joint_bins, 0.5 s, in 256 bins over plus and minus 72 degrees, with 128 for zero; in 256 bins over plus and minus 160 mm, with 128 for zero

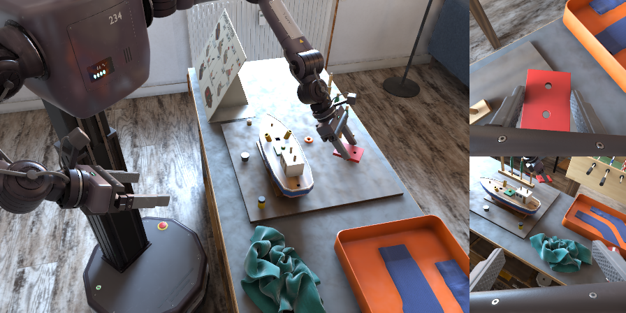R joints -14 64 27 133 -64 20 -136, 407 -177 402, 34 79 -52, 94 -21 28, 110. L joints 80 68 -111 92 -23 -24 -68, 601 404 171, 64 10 -77, 14 -99 -1, 57. Torso joints 845. Base. Camera 827 -464 945, -43 58 -69, 81 59 -1

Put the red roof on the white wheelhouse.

128 128 128 128 128 128 128 255 131 146 126 149 132 145 94 108 128 128 128 128
